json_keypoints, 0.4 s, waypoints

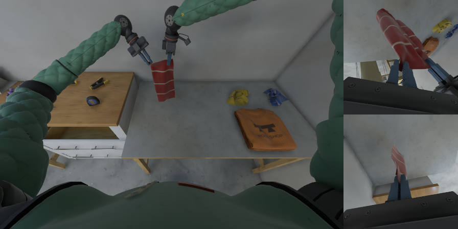R 797 22 1190, 0 13 -99, -100 0 0, 3. L 801 137 1190, -28 -56 -78, 20 -83 53, 10. Base. Head 0 53. Camera 142 5 1552, 60 0 -80, 0 -100 0
{"right": {"points": [796.4, 6.3, 1308.5, 807.9, 22.1, 1189.6, 785.3, 22.0, 1189.5]}, "left": {"points": [835.0, 205.2, 1282.6, 803.9, 125.0, 1197.6, 798.0, 150.0, 1181.6]}, "base": [0.0, 0.0, 0.000], "head": [0.000, 0.919]}

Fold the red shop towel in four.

{"right": {"points": [796.8, 2.9, 1308.2, 807.5, 19.0, 1189.3, 786.7, 18.9, 1189.2]}, "left": {"points": [834.9, 203.4, 1282.6, 803.1, 126.5, 1195.2, 798.1, 147.7, 1182.0]}, "base": [0.0, -0.1, 0.000], "head": [-0.001, 0.919]}
